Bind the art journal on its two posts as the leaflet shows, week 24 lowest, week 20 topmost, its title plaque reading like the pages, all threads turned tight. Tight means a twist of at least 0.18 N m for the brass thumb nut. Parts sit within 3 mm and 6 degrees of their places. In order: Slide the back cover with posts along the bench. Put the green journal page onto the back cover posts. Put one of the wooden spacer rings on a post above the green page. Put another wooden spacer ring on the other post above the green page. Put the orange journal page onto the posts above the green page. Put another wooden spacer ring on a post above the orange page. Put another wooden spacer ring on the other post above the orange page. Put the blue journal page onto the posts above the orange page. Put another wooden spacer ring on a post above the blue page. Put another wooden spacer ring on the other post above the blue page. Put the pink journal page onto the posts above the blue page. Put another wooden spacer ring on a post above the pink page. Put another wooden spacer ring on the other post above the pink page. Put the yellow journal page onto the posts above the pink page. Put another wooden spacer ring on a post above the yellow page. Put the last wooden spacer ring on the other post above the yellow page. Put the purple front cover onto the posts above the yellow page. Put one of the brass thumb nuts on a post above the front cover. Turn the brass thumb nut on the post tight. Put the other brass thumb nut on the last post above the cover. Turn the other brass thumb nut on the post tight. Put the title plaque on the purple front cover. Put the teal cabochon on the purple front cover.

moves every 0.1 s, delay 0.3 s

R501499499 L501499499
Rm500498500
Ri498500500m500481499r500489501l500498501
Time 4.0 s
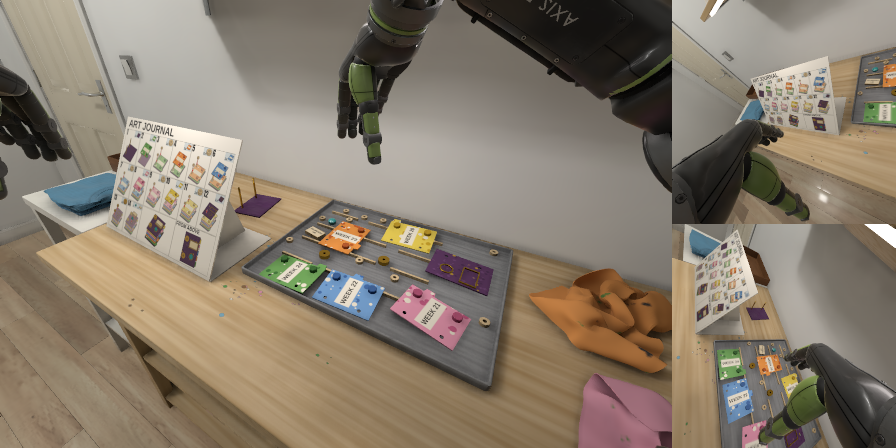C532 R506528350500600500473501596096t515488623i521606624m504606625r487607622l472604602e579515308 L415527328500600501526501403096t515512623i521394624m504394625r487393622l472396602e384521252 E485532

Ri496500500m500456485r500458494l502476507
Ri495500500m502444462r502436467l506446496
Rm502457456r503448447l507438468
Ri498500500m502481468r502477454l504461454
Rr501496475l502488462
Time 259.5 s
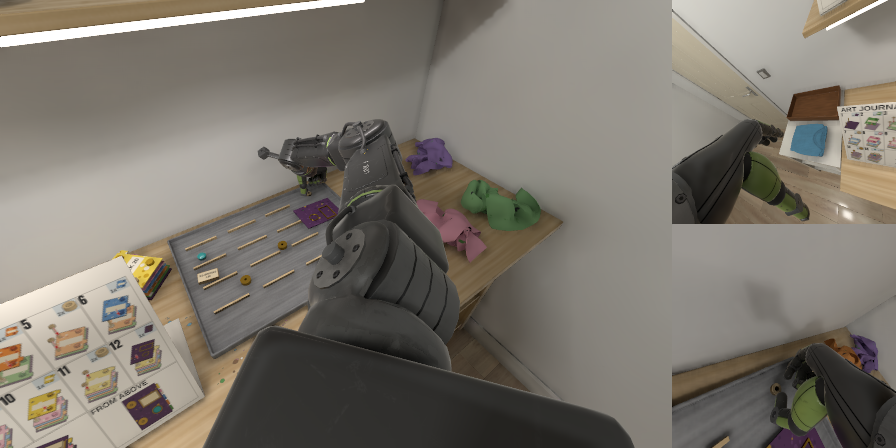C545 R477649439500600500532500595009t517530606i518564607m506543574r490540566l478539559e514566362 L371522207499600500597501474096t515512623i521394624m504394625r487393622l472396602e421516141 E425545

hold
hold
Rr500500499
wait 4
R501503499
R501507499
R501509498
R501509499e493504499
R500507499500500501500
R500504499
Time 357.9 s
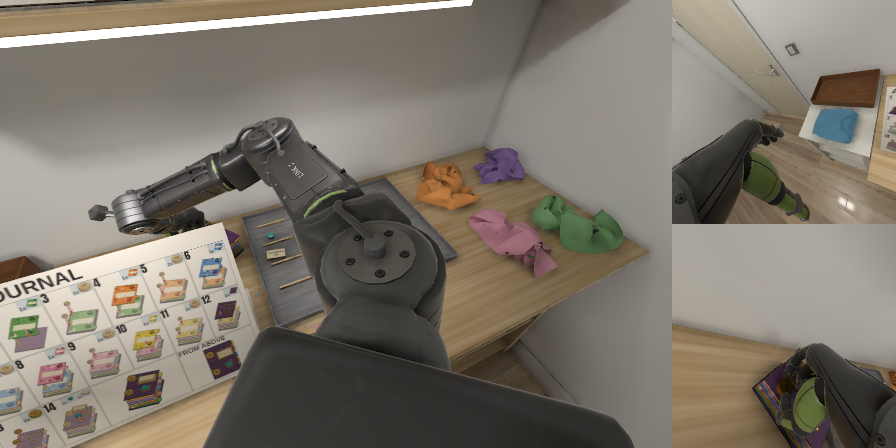C545 R405640376498600501510500600010t511530605i519566607m506545563r490542556l478542551e475563356 L371523207500600500597500474096t515512623i521394624m504394625r487393622l472396602e422517141 E425545

hold
hold
R501499500500499500500
hold
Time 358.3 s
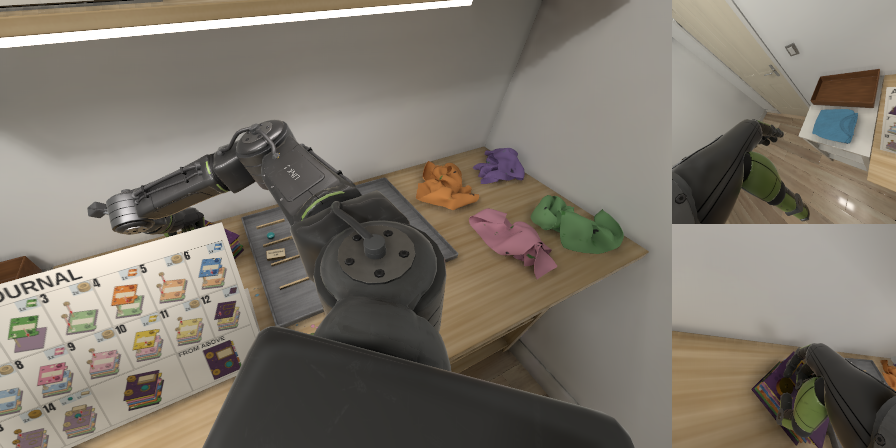C545 R405640376499600501517499599010t510530605i519566607m506545563r490542556l478542551e473564355 L371523207499600500597501474096t515512623i521394624m504394625r487393622l472396602e422517141 E425545

hold
hold
hold
R501499500500498500500
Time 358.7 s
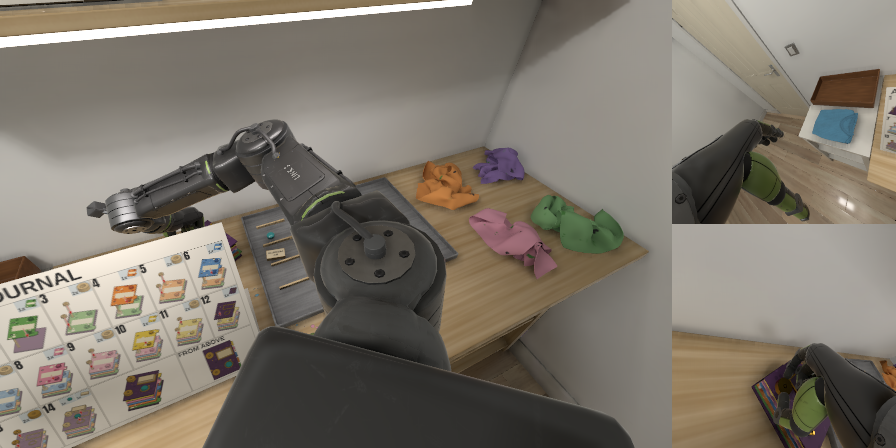C545 R404639376499600501515500599011t514529606i518565608m506545563r490542556l478542551e474563355 L371523207500600500597501474096t515512623i521394624m504394625r487393622l472396602e422517141 E425545

R501499500500495500500t503515493i502484492r500501500
Rt501505498i501494498
Rt500499500i501501500r500499500
Rt499496501i500503500r500499500
Ri500504500
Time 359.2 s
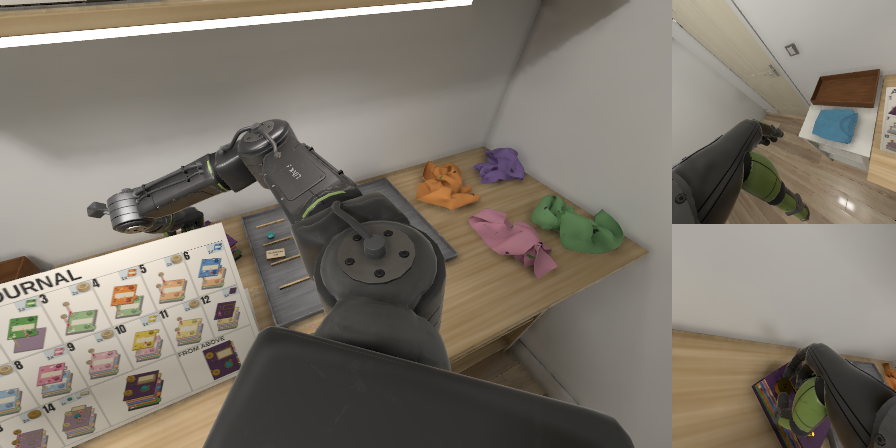C545 R405639376499600501511500599011t514529606i517565608m506545563r490542556l478542551e475563355 L371523207499600500597501474096t515512623i521394624m504394625r487393622l472396602e422516141 E425545

Rt499497500
R501498499t501500499m500499502r500500502l500499501
Rt502500499m500499506r500500504l500498504
Ri499500500m500498507r500499503l501497504
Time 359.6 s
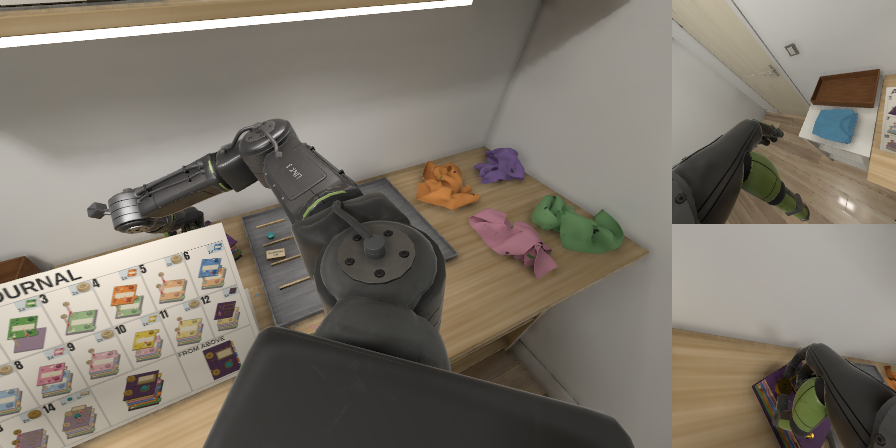C545 R405640376499600501511499599016t514526607i518568608m506545563r490542556l478542551e475563355 L371523207499600500597501474096t515512623i521394624m504394625r487393622l472396602e422517141 E425545

Rt502500500m500499507r500499506l501499505
Rm500500506
R500497499r500500504l500500503
R501488500t501500500r500500502
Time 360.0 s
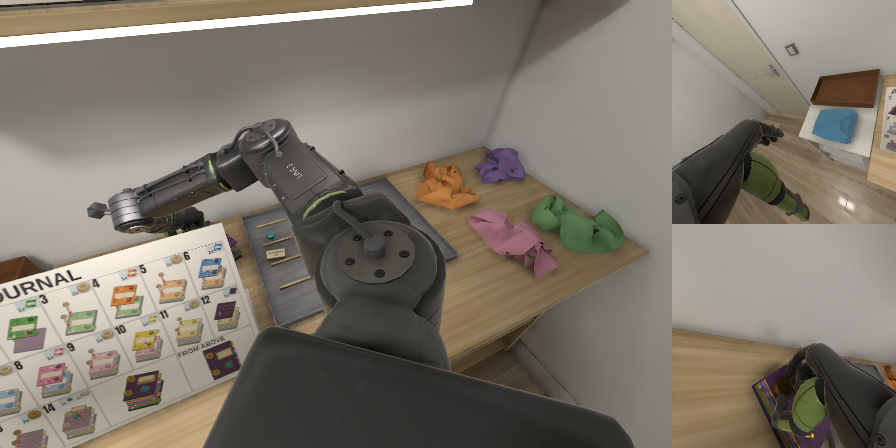C545 R405639376499600501511500599015t515525606i517569608m506543569r490541560l478539554e475563355 L371523207499600500597501474096t515512623i521394624m504394625r487393622l472396602e422516141 E425545

R503477501500499500500t501499500r500500502l500500502
R512474505
R522479509500499500500
R535489516500498500500r500500501l501500501
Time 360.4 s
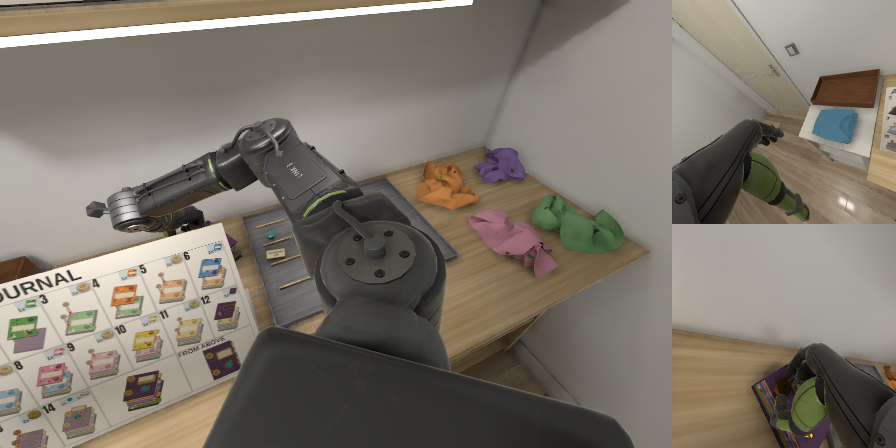C545 R405636376499600501511499599016t517525606i517569608m506543574r490540564l478539558e477561356 L371523207500600500597500474096t515512623i521394624m504394625r487393622l472396602e422516141 E425545

R546500521500496500500
R555507524500496500500
R558509524500496500500
R559509521500496500500
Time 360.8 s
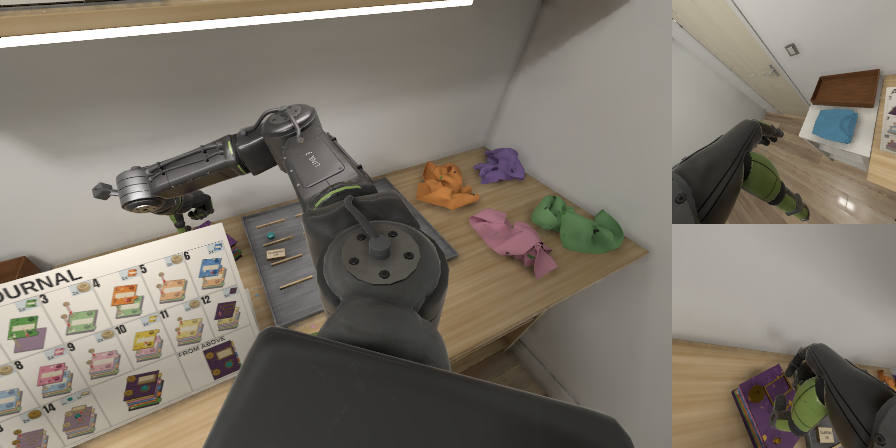C545 R416630382499600501508499600016t517525606i517569608m506543574r490540566l479539559e492558362 L371523207500600500597501474096t515512623i521394624m504394625r487393622l472396602e422517141 E425545

R560510517500496499500
R561510513499496499500
R562510510499496500500
R562510507500496500500
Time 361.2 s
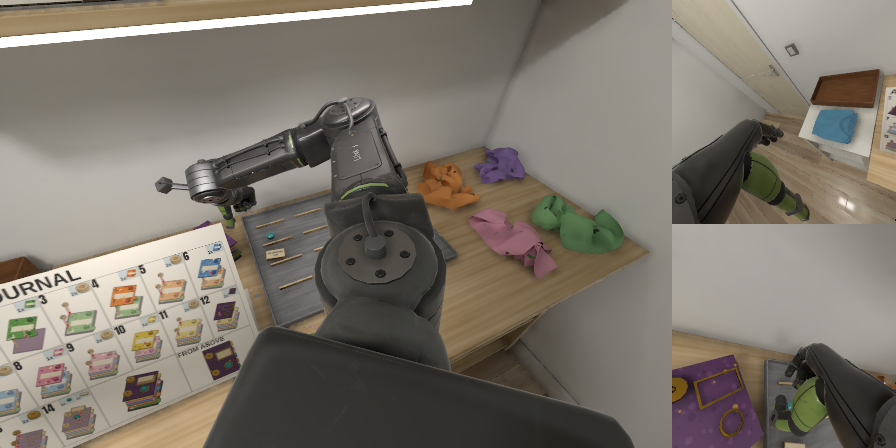C545 R440634392499600501502499600016t517525606i517569608m506543574r490540566l479539560e515557363 L371523207499600500597501474096t515512623i521394624m504394625r487393622l472396602e421517141 E425545

R563510503500496500500e550491484 Le500500500
R563509499500496500500e549491480
R562509495500496500500e545490478
R559510493500497500500
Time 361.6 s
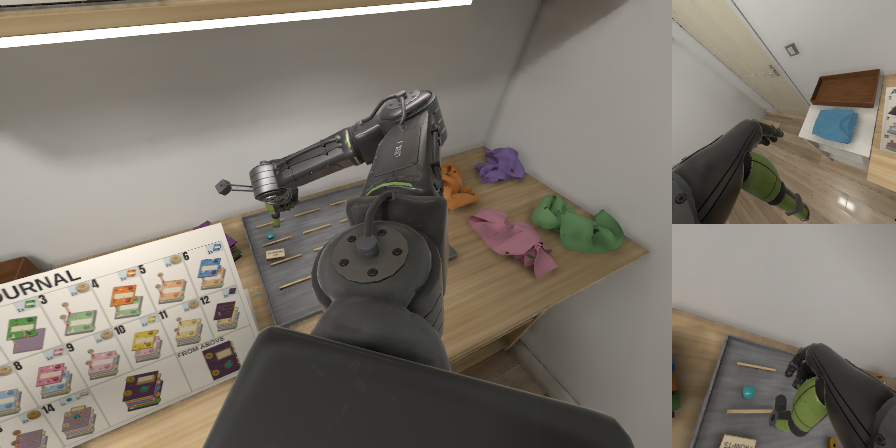C545 R466639397500600500496500600016t517525606i517569608m506543574r490540566l479539560e537552358 L371523207500600500597501474096t515512623i521394624m504394625r487393622l472396602e421517141 E425545

R552509493500497500500
R542509494500497500500
R532508495500498500500
R520506496
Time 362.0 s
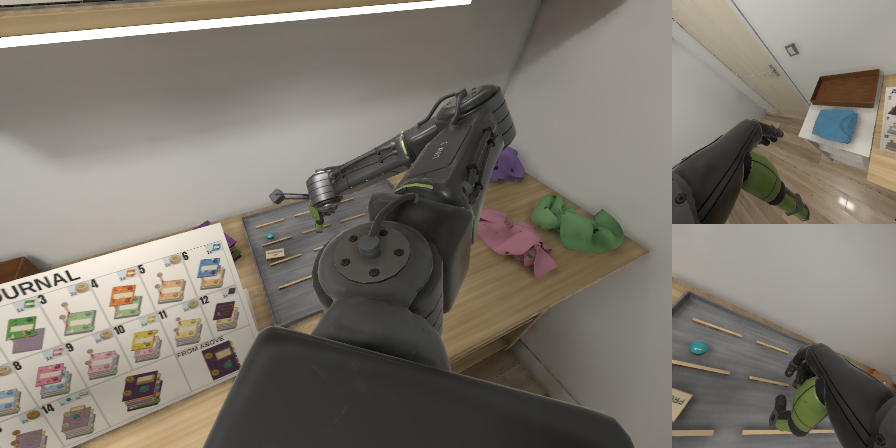C545 R492643395499600500490500600016t517525606i517569608m506543574r490540566l479539560e554547349 L371523207499600500597501474096t515512623i521394624m504394625r487393622l472396602e421517141 E425545

R512504497
hold
hold
hold
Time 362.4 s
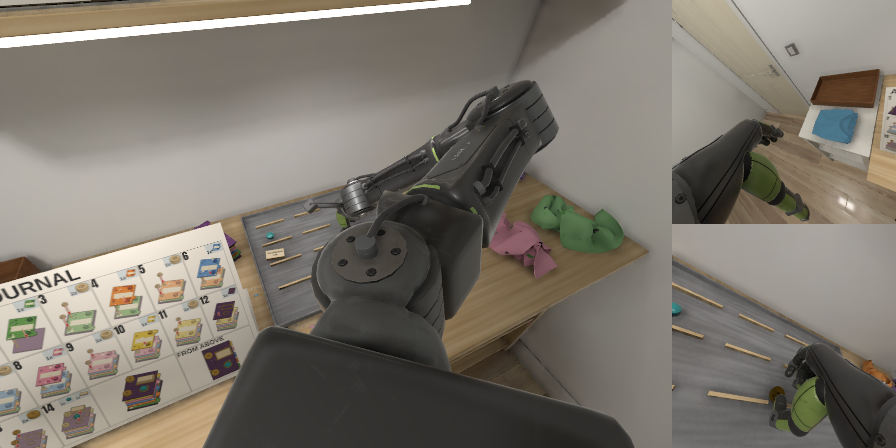C545 R504647394499600500488500599016t517525606i517569608m506543574r490540566l479539560e559546346 L371523207499600500597501474096t515512623i521394624m504394625r487393622l472396602e421517141 E425545

hold
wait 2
R501504499
R501508499
R500509499
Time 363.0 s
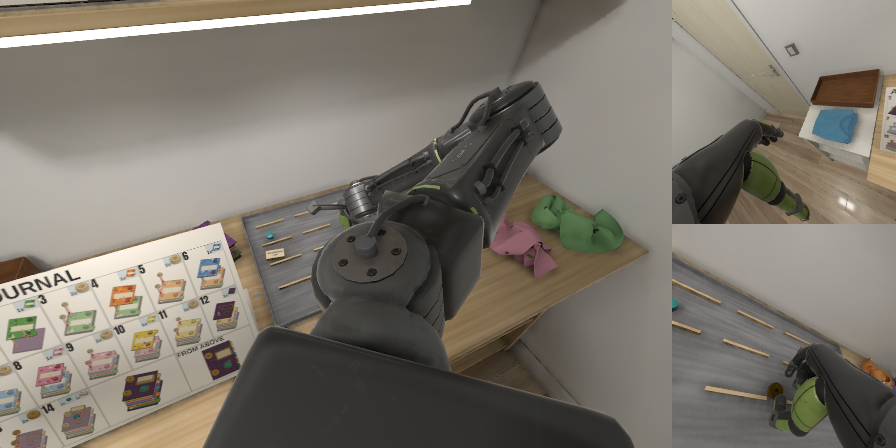C545 R505647394500600500488500599016t517525606i517569608m506543574r490540566l479539560e559546346 L371523207499600500597501474096t515512623i521394624m504394625r487393622l472396602e421517141 E425545

R500509499
R500507499
R500505499500500499500
R500502498
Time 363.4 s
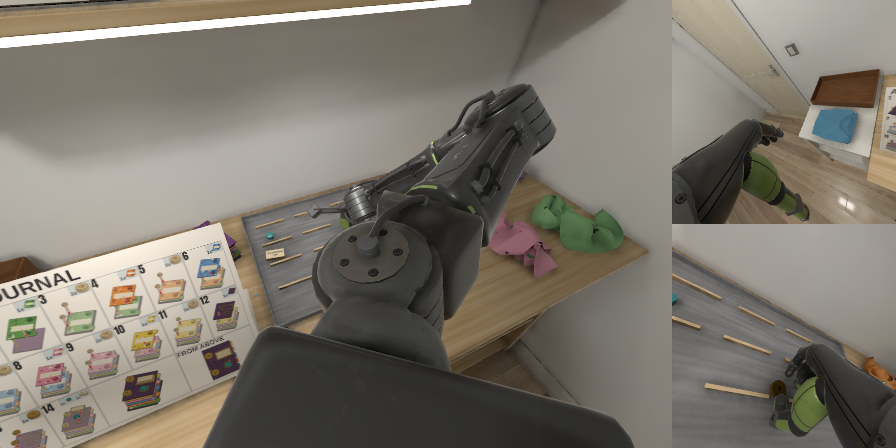C545 R505651394500600500488500599016t517525606i517569608m506543574r490540566l479539560e557548347 L371523207499600500597501474096t515512623i521394624m504394625r487393622l472396602e421516141 E425545

hold
R500499499
Rt501505500i501495500
hold
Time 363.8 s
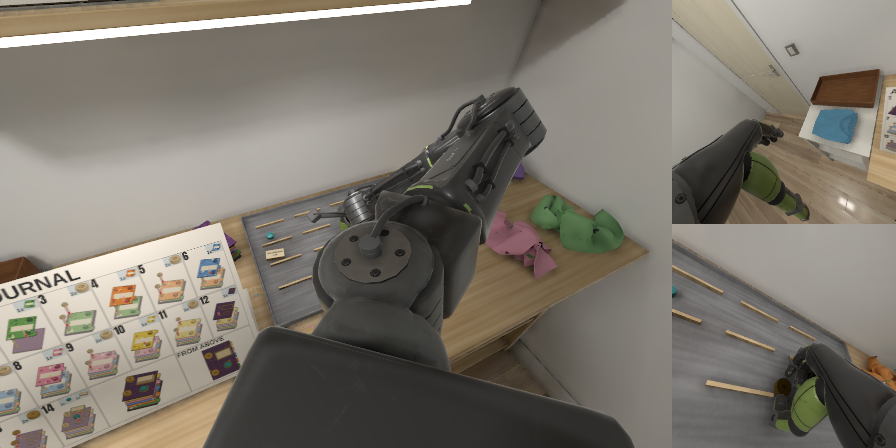C545 R505653394501600500488500599016t517525606i517569608m506543574r490540566l479539560e556549348 L371523207499600500597501474096t515512623i521394624m504394625r487393622l472396602e421517141 E425545

Rt500504500i501495500
Rt499499500i500499499
Rt499501499i500497498m500500499r500500499l500500499
Rt500504498i501495497m500500497r500500497l500500497
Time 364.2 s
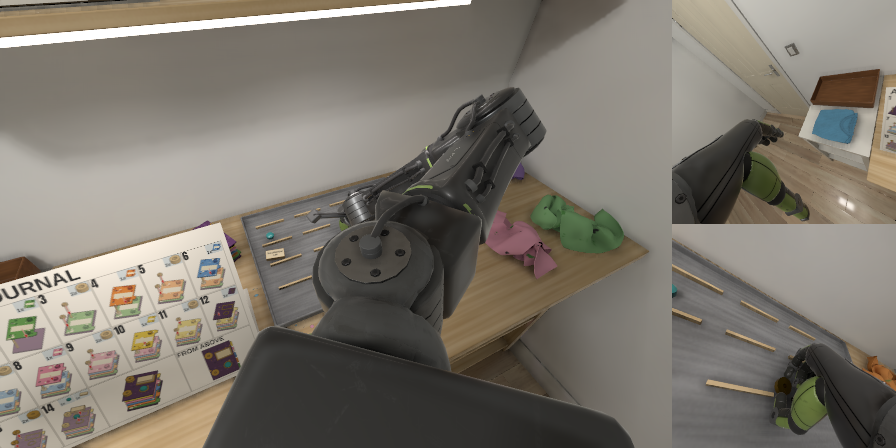C545 R505653394501600500488500599012t518527607i518565609m506543574r490540566l479539560e556549348 L371523207499600500597501474096t515512623i521394624m504394625r487393622l472396602e421517141 E425545

hold
Rt501506498i501494498m500500497r500500497
Rm500500497r500500497l501501498
Rm500500497l501501498
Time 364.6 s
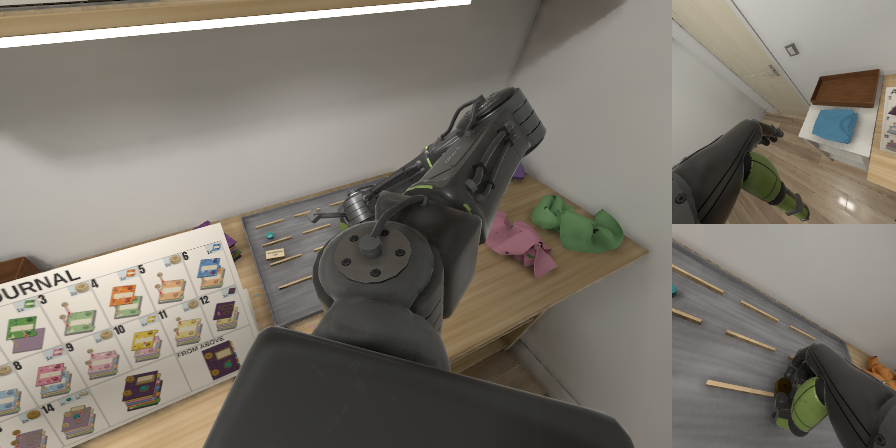C545 R505653394501600500488500599011t517528606i518564607m506543571r490540564l479540557e556549348 L371523207499600500597501474096t515512623i521394624m504394625r487393622l472396602e421516141 E425545

Rm500500497r500500497l501501498
R500497499m500500497r500500497l500500498
R500489499
R499479499m500500497r500501497l500500498
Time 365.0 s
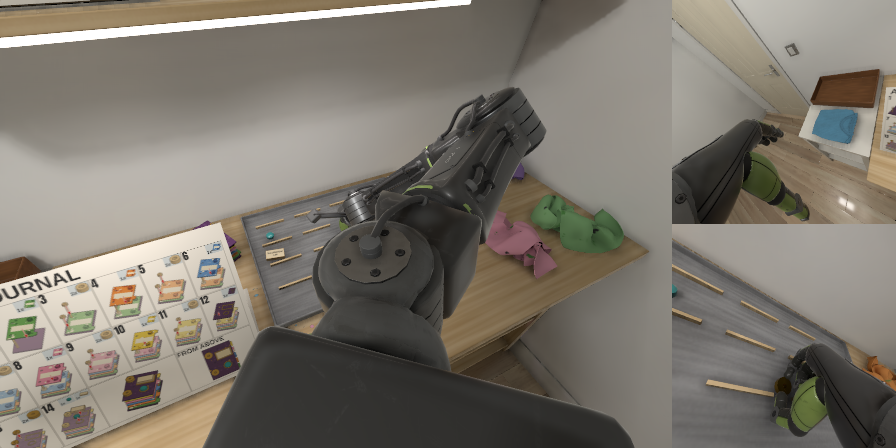C545 R505653394501600500488500599011t518528606i518565608m506543568r490540561l479540555e556549348 L371523207499600500597501474096t515512623i521394624m504394625r487393622l472396602e421517141 E425545

R495473497500499500500
R488471495500497500500
R475475491500494500500t500504498m500501498r500501498l500501498e500496499
R462481487500490500500
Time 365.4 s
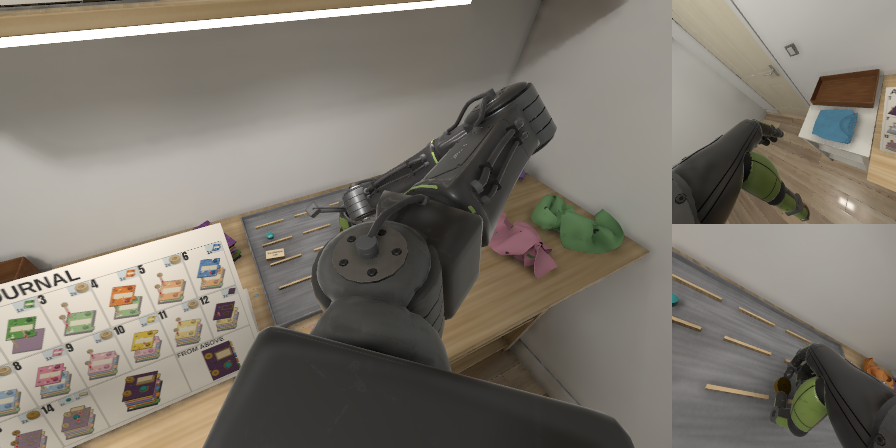C545 R504646393500600500487500599011t518529606i518565608m506543565r490541558l479541553e558545345 L371523207499600500597501474096t515512623i521394624m504394625r487393622l472396602e421517141 E425545

R451486483500485501500
R448490482500480500500m500501500r499502499
R450492482500476500500
R454492483500473500500
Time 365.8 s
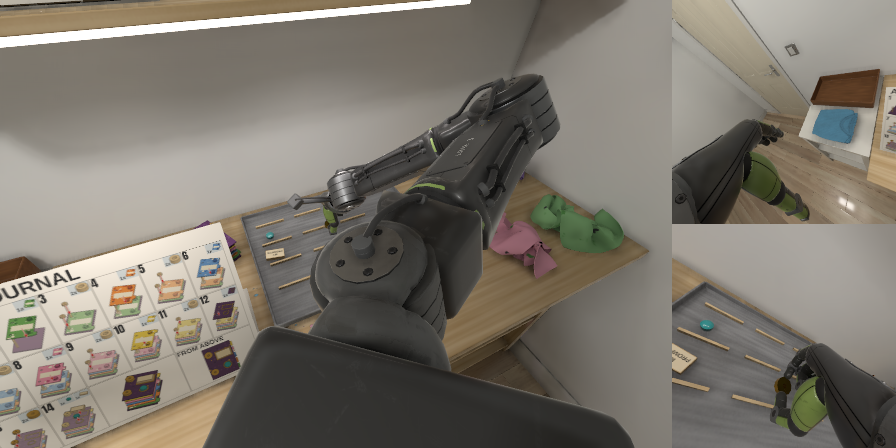C545 R489638388500600500473500596011t518528606i518565608m506544563r490542556l478541551e556544347 L371523207499600500597501474096t515512623i521394624m504394625r487393622l472396602e421516141 E425545

R459492485500471500500
R464493487500471501500
R469493489500471501500
R471493489500471500500
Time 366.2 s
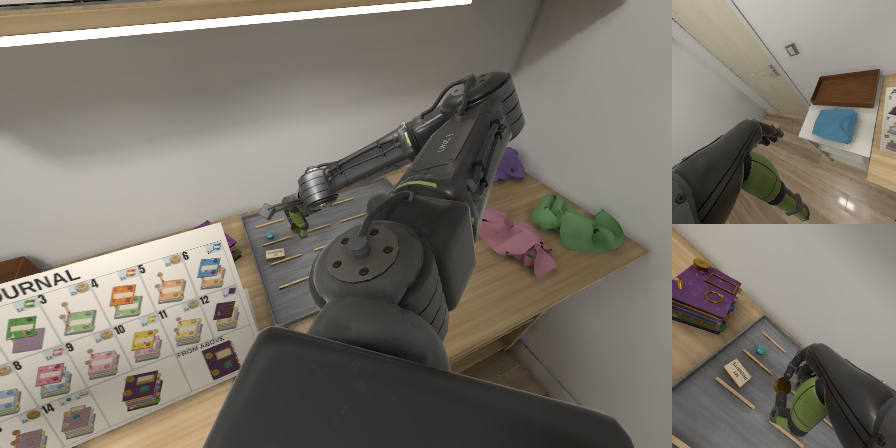C545 R469635381501600500438501579011t518528606i518565608m506545563r490543555l478542551e548545353 L371523207499600500597501474096t515512623i521394624m504394625r487393622l472396602e421516141 E425545

R473494490500471500500e487501507
R474494491500472501500
R476494492501473501500
R480496492501474500500
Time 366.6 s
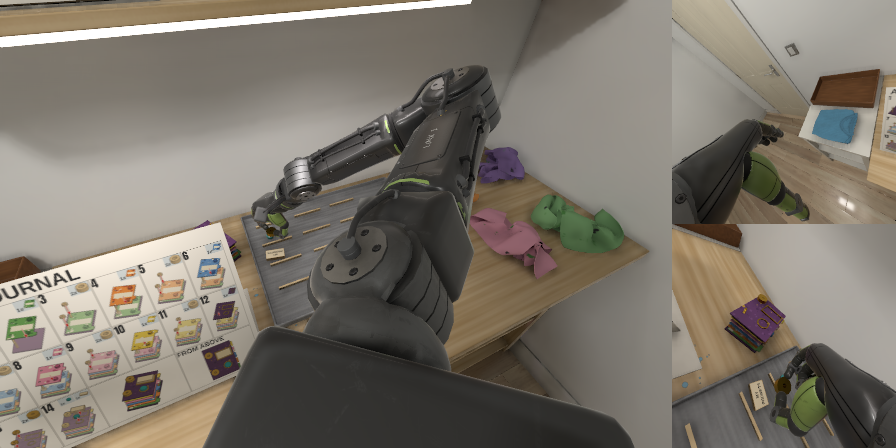C545 R456633377501600499411501546011t518528606i518565608m506545563r490543555l478542551e542545356 L371523207499600500597501474096t515512623i521394624m504394625r487393622l472396602e421516141 E425545

R481497492500473500500
R481497491500471500500
R480497491500470500500
R480498492500470500500
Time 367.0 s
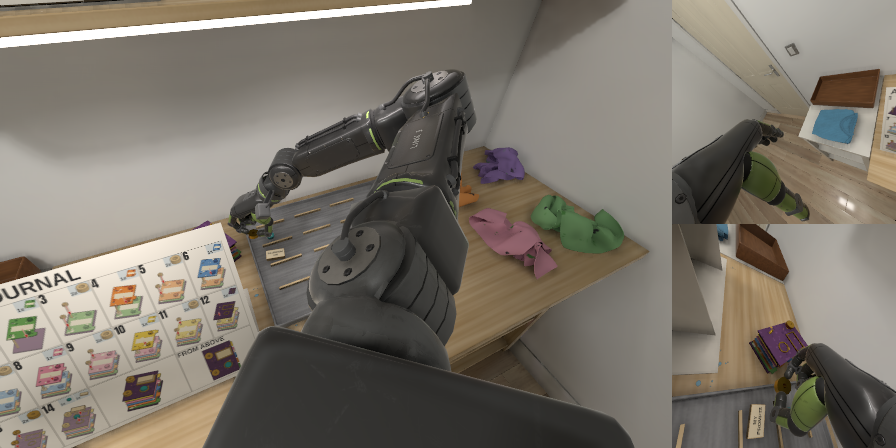C545 R446632374501600500400501508011t518528606i518565608m506545563r490543555l478542551e535547359 L371523207499600500597501474096t515512623i521394624m504394625r487393622l472396602e421516141 E425545

R481499492500471501500
R481499492500471501500
R482499492500470500500
R483499493500470500500
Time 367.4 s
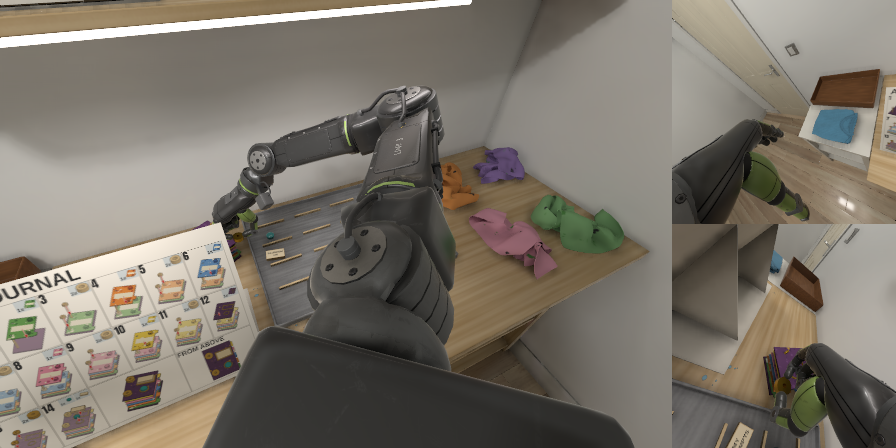C545 R438632370500600500406500465011t518528606i518565608m506545563r490543555l478542551e526554362 L371523207499600500597501474096t515512623i521394624m504394625r487393622l472396602e421517141 E425545

R484499494500471500500
R484499494501471500500
R484499493501471500500e459512497
R484499493501471500500e456509495
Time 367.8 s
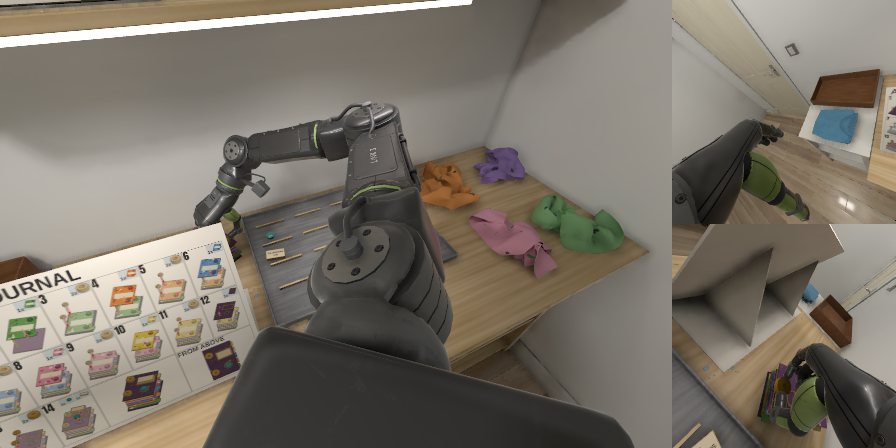C545 R430632368500600499430499428011t518528606i518565608m506545563r490543555l478542551e511561363 L371523207499600500597501474096t515512623i521394624m504394625r487393622l472396602e421516141 E425545

R484499494500471500500e453507492
R485500494500471500500e452508489
R486500494501472500500
R487501494501473499500
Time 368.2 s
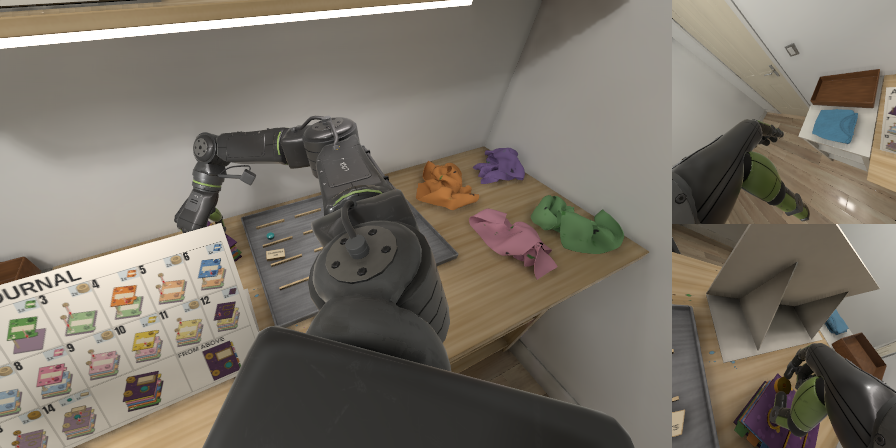C545 R423632365500600499467499406011t518528606i518565608m506545563r490543555l478542551e493566361 L371523207499600500597501474096t515512623i521394624m504394625r487393622l472396602e421517141 E425545

R489501495501478499500
R492501496500484500500
R497500497500491500500
R499499498501496500500
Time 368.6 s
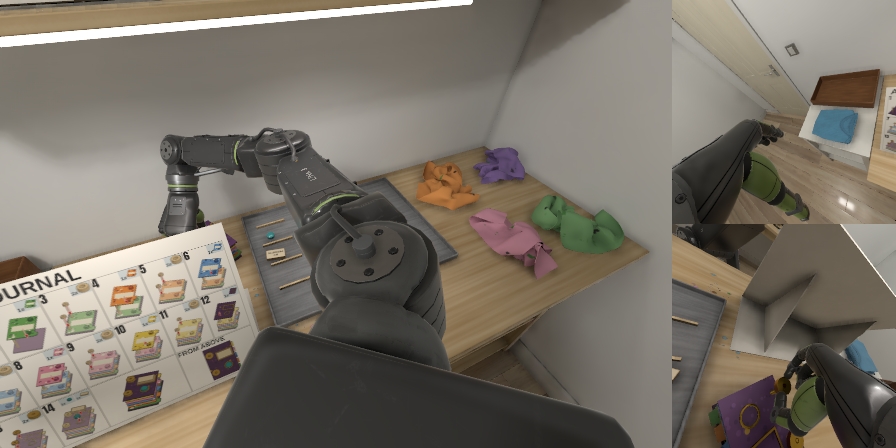C545 R417633363500600499505499400011t518528606i518565608m506545563r490543555l478542551e476568354 L371523207499600500597501474096t515512623i521394624m504394625r487393622l472396602e422516141 E425545

hold
hold
hold
hold
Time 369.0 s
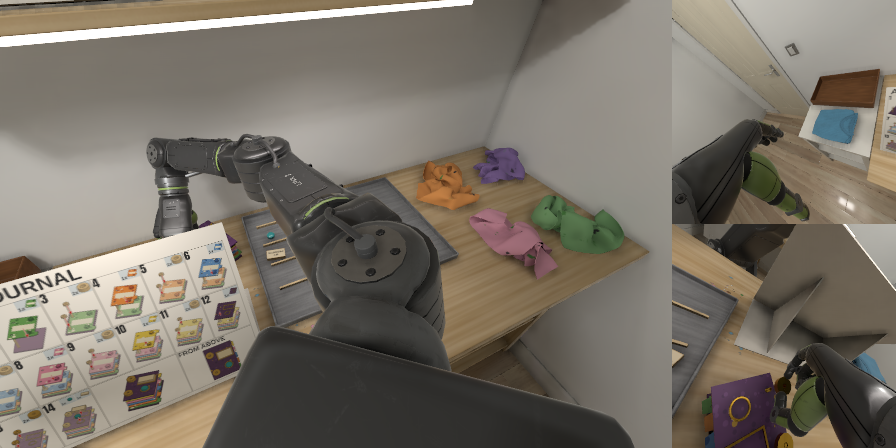C545 R416634363500600500514500401011t518528606i518565608m506545563r490543555l478542551e471568352 L371523207499600500597501474096t515512623i521394624m504394625r487393622l472396602e422516141 E425545

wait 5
R502499499
hold
hold
hold
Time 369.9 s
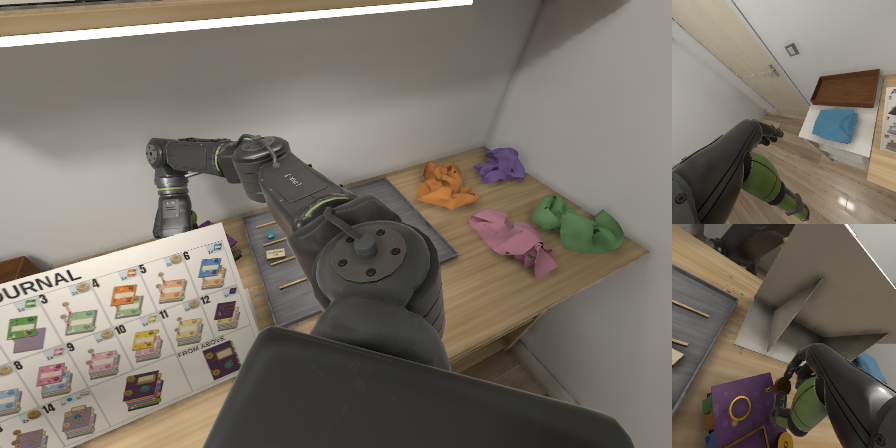C545 R416634363500600500514500401011t518528606i518565608m506545563r490543555l478542551e471568352 L371523207499600500597501474096t515512623i521394624m504394625r487393622l472396602e422516141 E425545

R503499500
R504500501501500500500
R505502501
R506502501502500500500
R505501501
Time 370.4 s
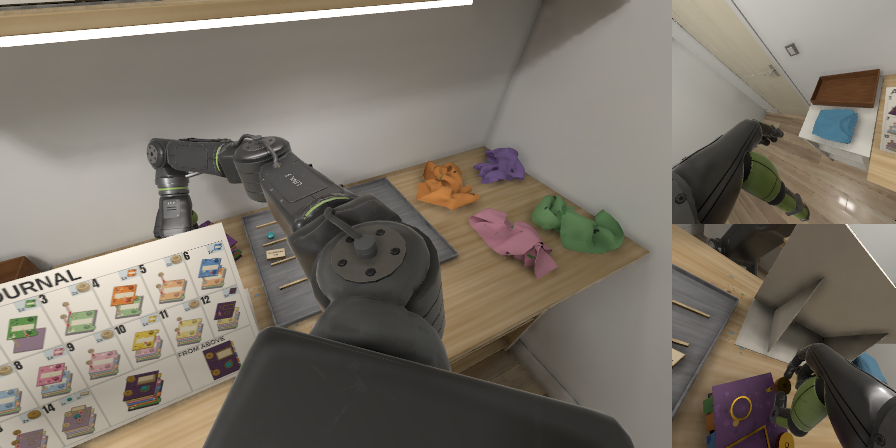C545 R416634363500600500514500401011t518528606i518565608m506545563r490543555l478542551e472568353 L371523207499600500597501474096t515512623i521394624m504394625r487393622l472396602e422516141 E425545

R504501501
R502501500500500501500
R501501499
hold
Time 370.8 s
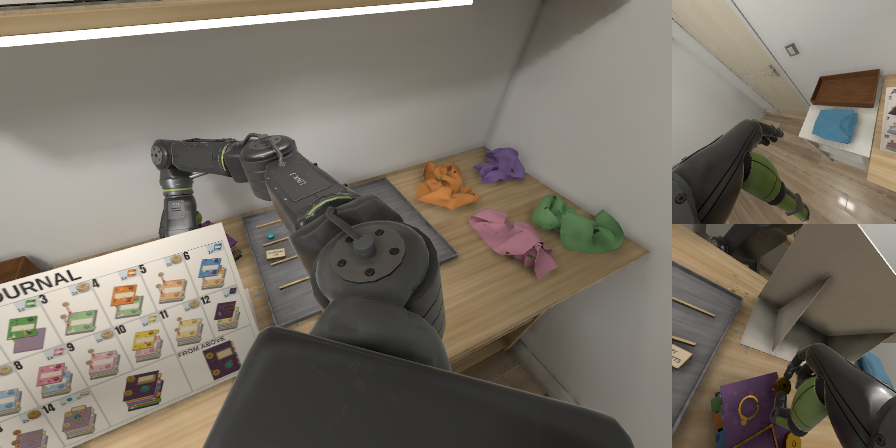C545 R418635364500600502514502401011t518528606i518565608m506545563r490543555l478542551e474569353 L371523207499600500597501474096t515512623i521394624m504394625r487393622l472396602e422516141 E425545

hold
hold
R501499498
R501501498
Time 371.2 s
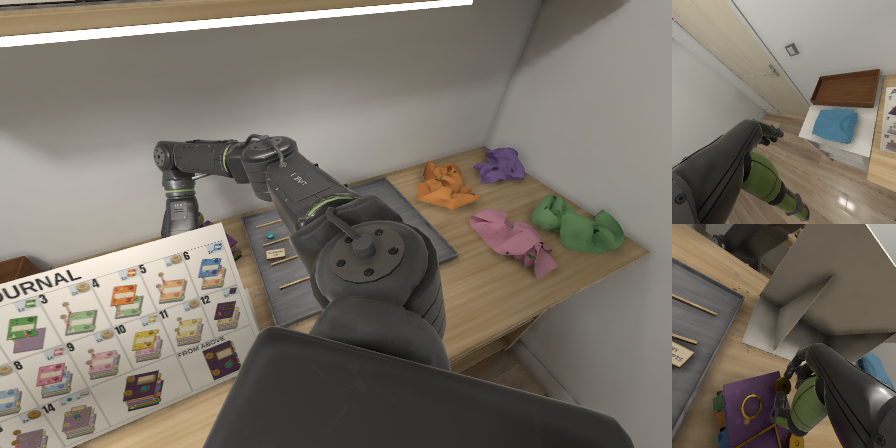C545 R418636365499600502514502401011t518528606i518565608m506545563r490543555l478542551e474569354 L371523207499600500597501474096t515512623i521394624m504394625r487393622l472396602e422516141 E425545

R501502499
R501498499t499505498i501494498
hold
R501496499
hold
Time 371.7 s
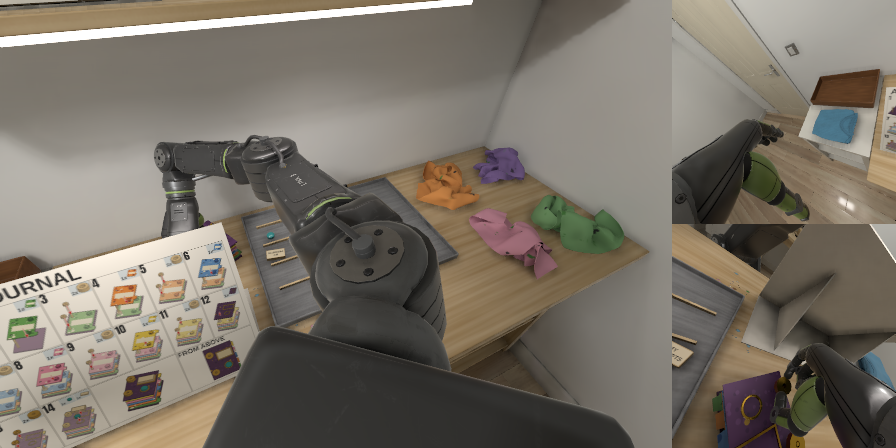C545 R418637365499600502514502401011t518528606i518565608m506545563r490543555l478542551e474569353 L371523207499600500597501474096t515512623i521394624m504394625r487393622l472396602e422516141 E425545

hold
hold
R497496497
R495493496501500500500
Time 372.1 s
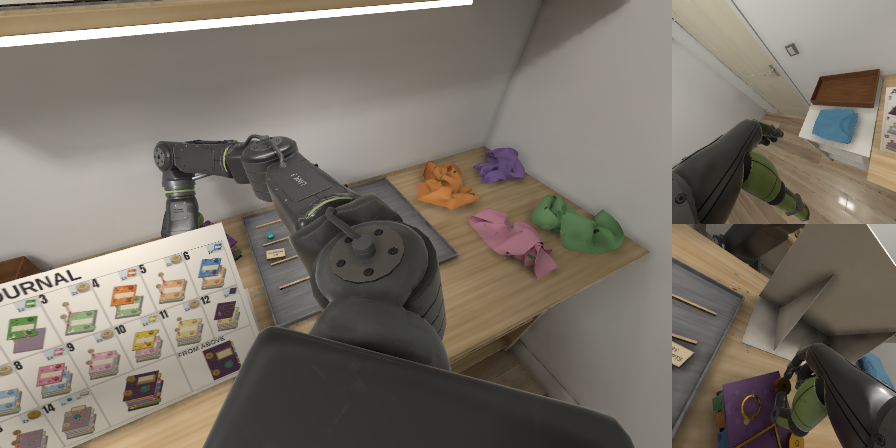C545 R418636365499600502514502401011t517529607i518565608m506545563r490543555l478542551e474569353 L371523207499600500597501474096t515512623i521394624m504394625r487393622l472396602e422516141 E425545

R495493496
R497494496
hold
hold
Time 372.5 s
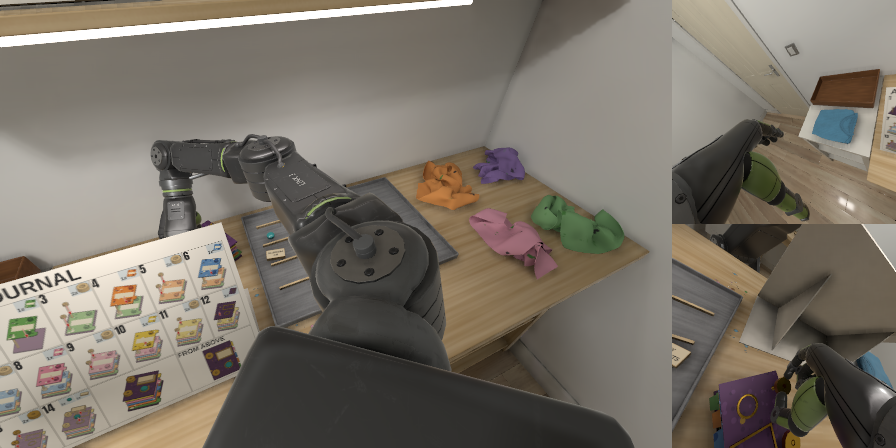C545 R417635364499600503514503401011t517529607i518565608m506545563r490543555l478542551e473569353 L371523207499600500597501474096t515512623i521394624m504394625r487393622l472396602e422516141 E425545

hold
hold
hold
hold
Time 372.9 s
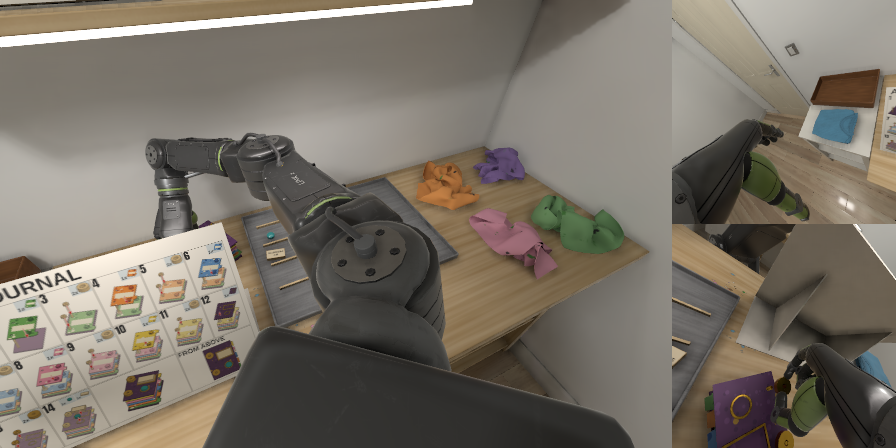C545 R416634363499600503514503401011t517529607i518565608m506545563r490543555l478542551e473568353 L371523207499600500597501474096t515512623i521394624m504394625r487393622l472396602e422516141 E425545

R500498499
hold
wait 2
R503499499501500500500
R504500500
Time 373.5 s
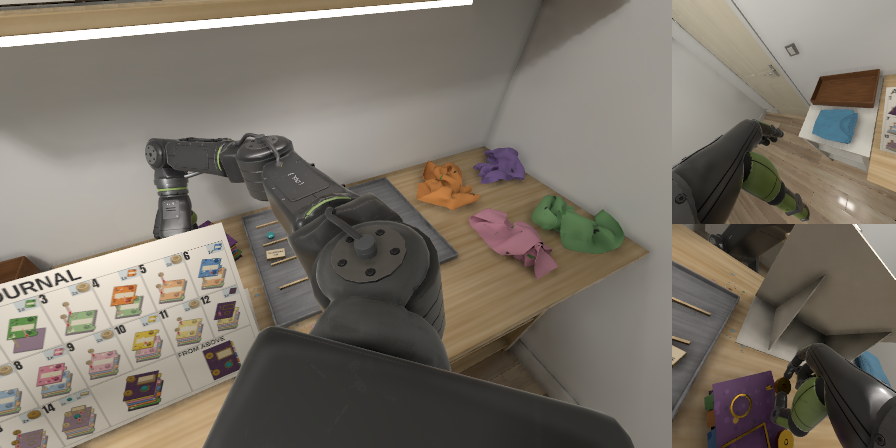C545 R416634363499600503514503401011t517529607i518565608m506545563r490543555l478542551e473568353 L371523207499600500597501474096t515512623i521394624m504394625r487393622l472396602e422516141 E425545

R505501501502500500500
R505501501
R505500500502500500500
R503500500
R502500499
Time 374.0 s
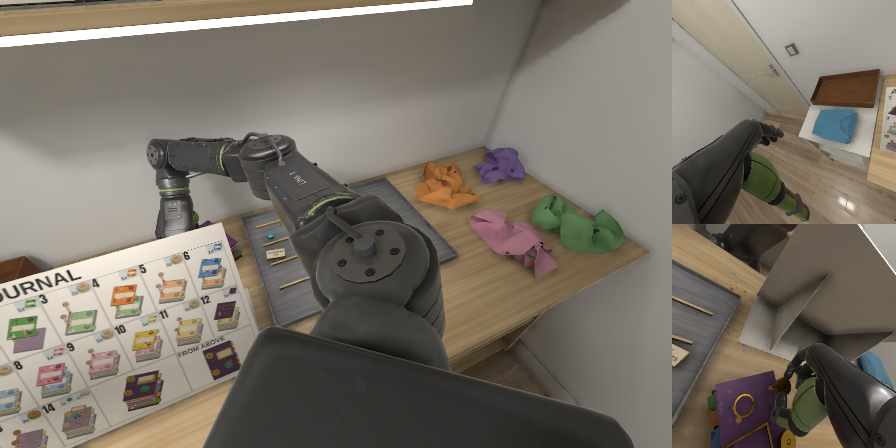C545 R417635364499600505514505401011t517529607i518565608m506545563r490543555l478542551e475568354 L371523207499600500597501474096t515512623i521394624m504394625r487393622l472396602e422516141 E425545

R501501499
hold
hold
hold
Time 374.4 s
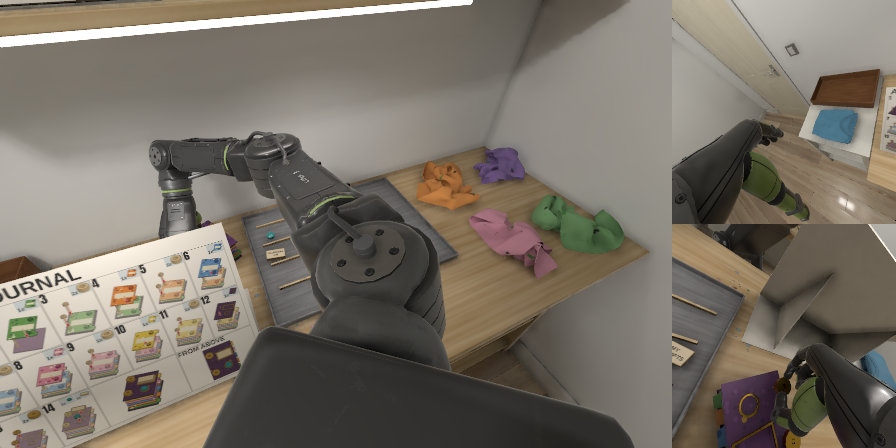C545 R418635364500600506514506401011t517529607i518565608m506545563r490543555l478542551e475568354 L371523207499600500597501474096t515512623i521394624m504394625r487393622l472396602e422516141 E425545

R501499498
R501501498
R501502499
R501503499
R501503499
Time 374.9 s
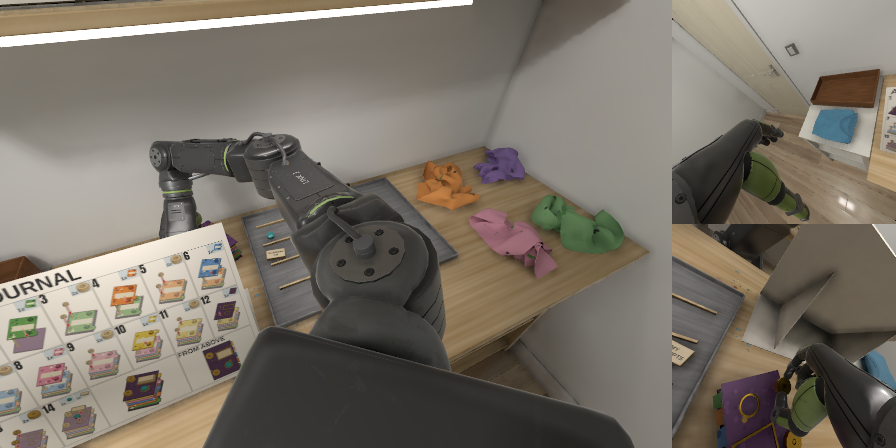C545 R418636364499600506514506401011t517529607i518565608m506545563r490543555l478542551e475569354 L371523207499600500597501474096t515512623i521394624m504394625r487393622l472396602e422516141 E425545

R501502499
R501501499
R501501499
R501498499
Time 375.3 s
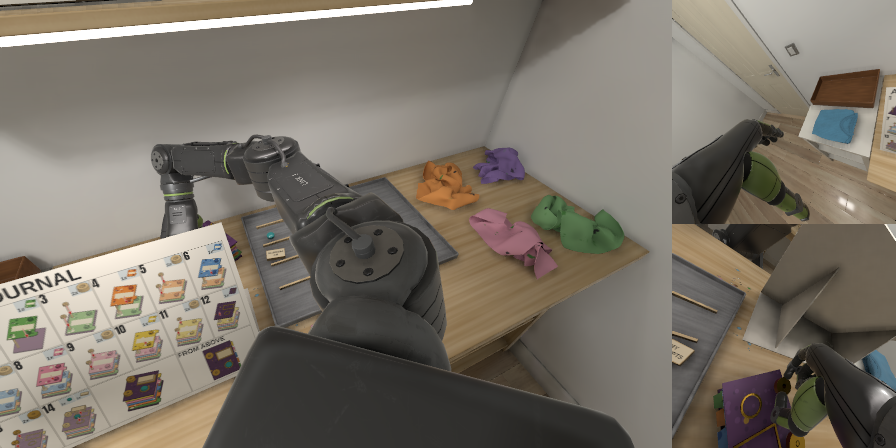C545 R418638364500600506514506401011t517529607i518564608m506545563r490543555l478542551e475570354 L371523207499600500597501474096t515512623i521394624m504394625r487393622l472396602e422516141 E425545

hold
hold
hold
hold
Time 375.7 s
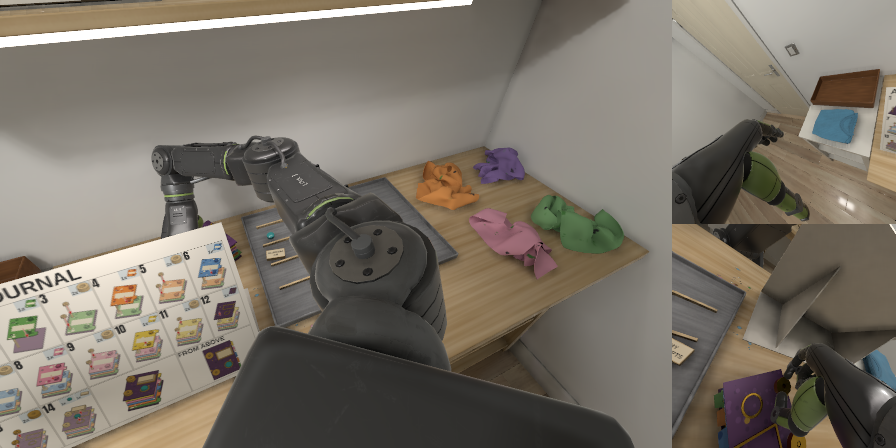C545 R418638364499600506514506401011t517529606i518565609m506545563r490543555l478542551e475570354 L371523207499600500597501474096t515512623i521394624m504394625r487393622l472396602e422516141 E425545

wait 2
Ri501495498m500500501r500500501l500500501
Rt500500499i500502500m500500502
Rt500497500i500505500m500500503r500499502l500499502
Rt497497500i504504500r500499502l501499502
Rt491499501i508501500m500500502r500499502l501499502
Rt487502500i512497500m500500502r500500502
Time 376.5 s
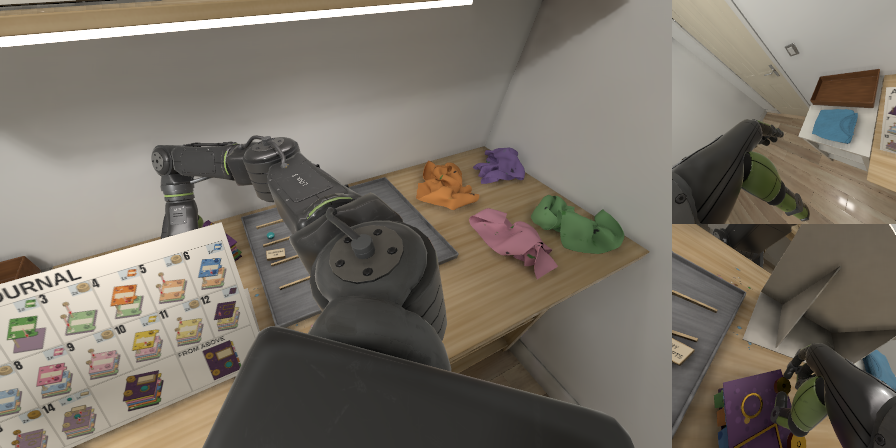C545 R418638364499600506514506401012t517529606i518566609m506545564r490543556l478542551e475570354 L371523207499600500597501474096t515512623i521394624m504394625r487393622l472396602e422516141 E425545

Rt488504500i510495500l500500501
Rt494505499i505494499m500500502r500500501l500500501
Rt501507499i499493498r500500501
Rt505509499i495491498l501500501
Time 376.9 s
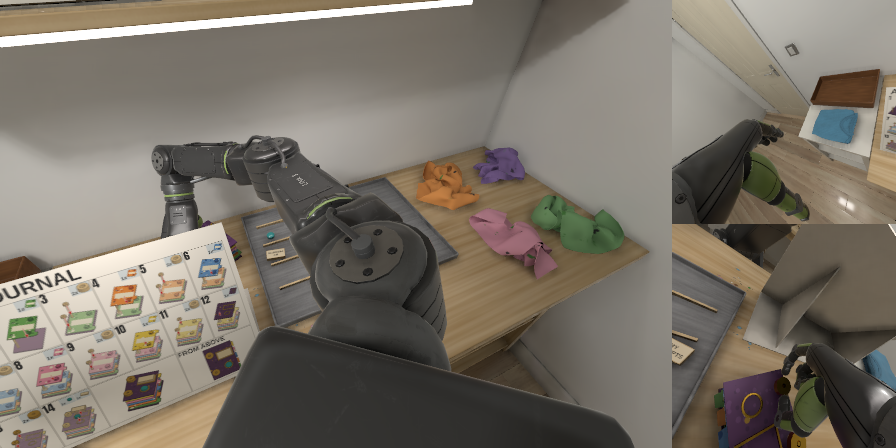C545 R418638365499600506514506401013t507528607i528567609m506545567r490542559l478540554e475570354 L371523207499600500597501474096t515512623i521394624m504394625r487393622l472396602e422516141 E425545

Rt507507499i495493498r500500501
Rt506505499
Rt507504498i496495497m500500501
Rt507504498i495495497
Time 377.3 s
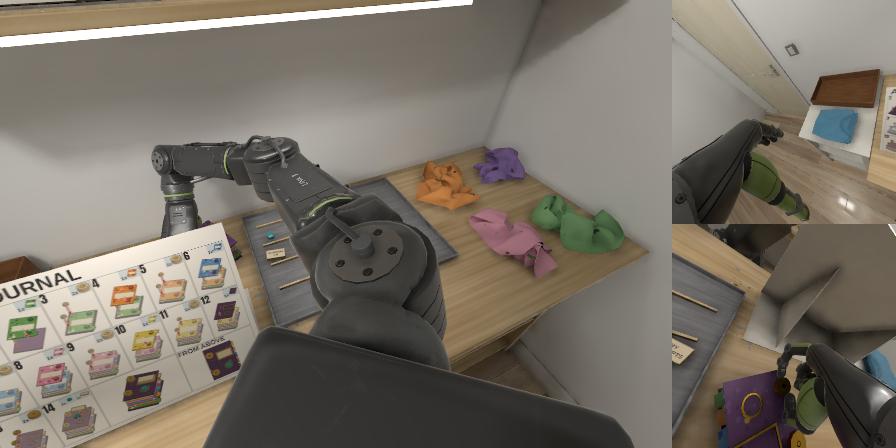C545 R418638365499600506514506401004t505534606i529561608m506545569r490542560l478540555e475570354 L371523207499600500597501474096t515512623i521394624m504394625r487393622l472396602e422516141 E425545

Rt508504497i495495497l500500501
Rt508504497i494495497
Rt508504497i494494497r500500501
Rt508504496
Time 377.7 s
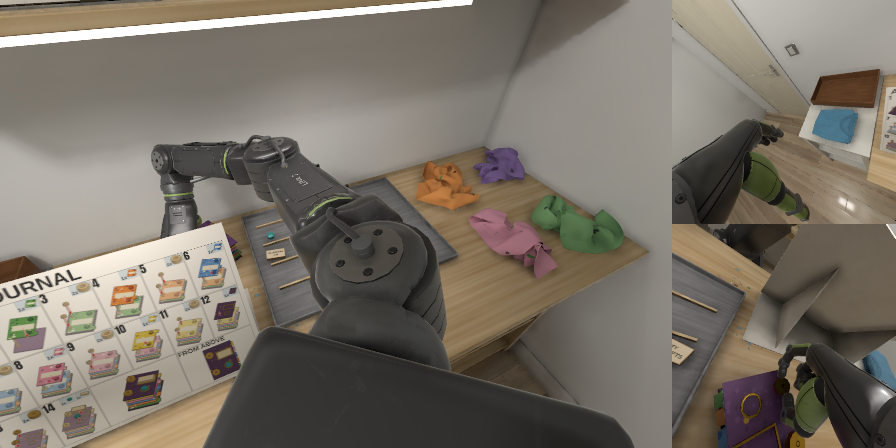C545 R418638365499600506514506401007t508532607i527563609m506545569r490542561l479540555e475569354 L371523207499600500597501474096t515512623i521394624m504394625r487393622l472396602e422516141 E425545

Rt507505497i496493497
Rt503498499i497500499
Rt502498499i498502499
Rt502497499i500505500
